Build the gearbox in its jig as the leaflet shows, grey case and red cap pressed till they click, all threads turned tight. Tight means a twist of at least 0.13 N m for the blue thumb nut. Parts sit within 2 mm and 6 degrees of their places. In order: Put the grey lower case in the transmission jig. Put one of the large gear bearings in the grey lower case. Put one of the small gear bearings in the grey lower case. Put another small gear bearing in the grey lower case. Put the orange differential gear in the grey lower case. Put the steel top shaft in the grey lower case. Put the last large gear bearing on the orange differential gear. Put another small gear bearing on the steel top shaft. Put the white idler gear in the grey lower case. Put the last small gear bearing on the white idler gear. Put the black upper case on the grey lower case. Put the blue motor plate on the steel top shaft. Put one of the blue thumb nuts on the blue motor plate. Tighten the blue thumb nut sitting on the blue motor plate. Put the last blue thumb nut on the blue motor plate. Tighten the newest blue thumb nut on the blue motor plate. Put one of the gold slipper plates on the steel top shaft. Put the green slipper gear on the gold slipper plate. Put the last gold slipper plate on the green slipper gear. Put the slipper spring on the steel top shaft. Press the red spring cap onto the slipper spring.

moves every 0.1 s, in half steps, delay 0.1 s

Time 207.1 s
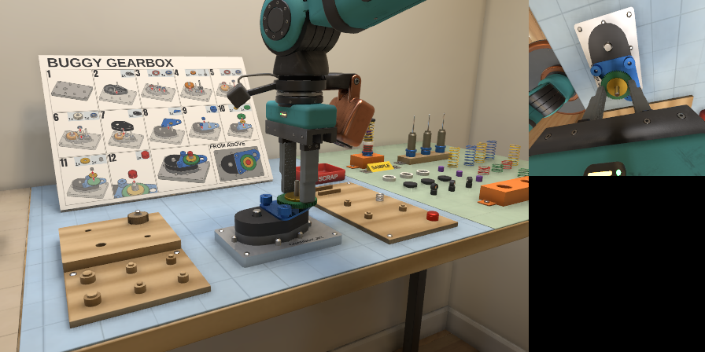C515 R512543392500600500454500589040

R513416509500500500497
R530416524
R551444544
R572484562
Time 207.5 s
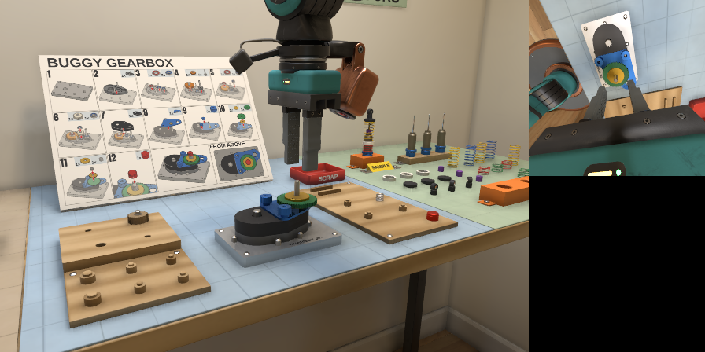C515 R514531393500600500454500589037

R586522573500500500495
R593542577
R594552580501500498497
R594554580
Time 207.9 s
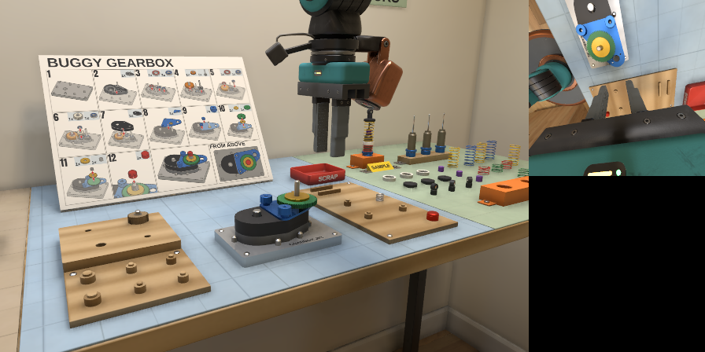C515 R527532405499600499454500589032

R594554580503500499497
R594554580
R587554572
R576554562
